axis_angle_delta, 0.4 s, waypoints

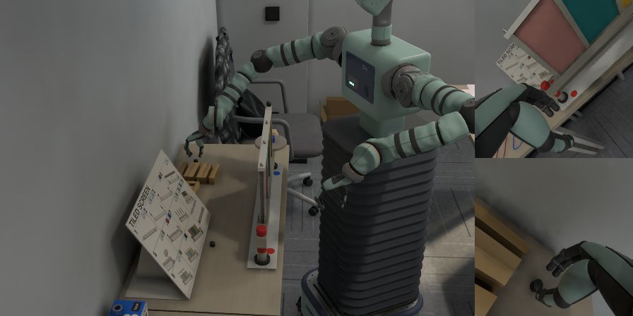R 581 -390 41, 0 0 -100, 77 -64 0, 30, tips 13 18 105, 20 61 105, 5 61 105. L 361 355 202, 0 0 -100, -92 38 0, 41, tips 13 -13 105, 18 -66 106, 4 -66 105. Base. Camera 1043 1564 1146, -27 -83 -49, -94 33 -4

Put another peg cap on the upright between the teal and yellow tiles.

right position: 0.1 -0.1 -2.5; gripper: 3.0; thumb: 0.0 0.0 0.0; middle: 0.0 0.0 0.0
left position: 0.0 0.0 0.0; gripper: 4.0; thumb: 0.0 0.0 0.0; index: 0.0 -0.1 0.0; middle: 0.0 -0.1 0.0
base: 0.0 0.0 0.0
